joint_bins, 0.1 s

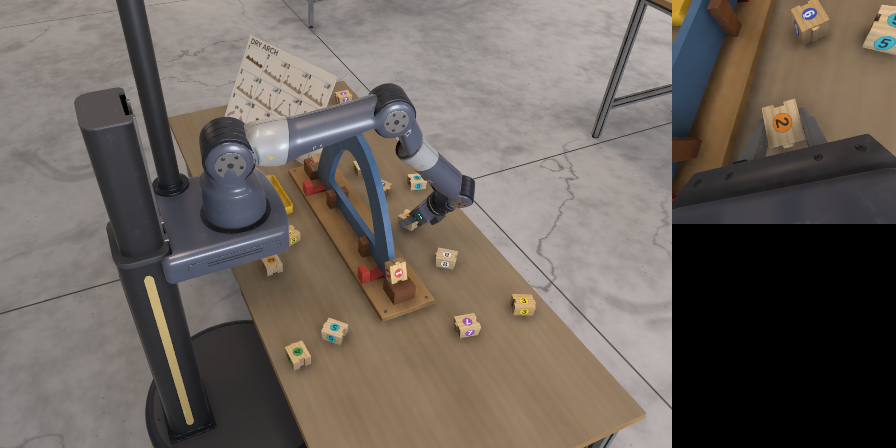R joints 10 87 50 32 72 36, 560 29 33, -29 56 -78, 90 44 -1, 43. Torso joints 588. Base. Camera -152 -1073 1170, 30 68 -67, 92 -40 1

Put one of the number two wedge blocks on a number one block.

119 115 144 124 115 141 78 128 128 128 128
